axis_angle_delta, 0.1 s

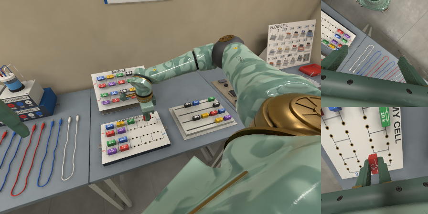R 444 -302 92, -1 0 -100, 90 -43 0, 16. L 340 77 414, 0 0 -100, 0 100 0, 110. Base. Head -44 46. Camera 94 -56 597, 50 -48 -72, -69 -72 0

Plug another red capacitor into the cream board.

right position: 1.9 4.2 -0.7; rotation: 0.38 -0.92 0.02 0.3; gripper: 0.0
left position: 0.0 0.0 0.0; rotation: -0.92 -0.02 -0.38 0.1
base: 0.0 0.0 0.0
head: 0.1 0.0
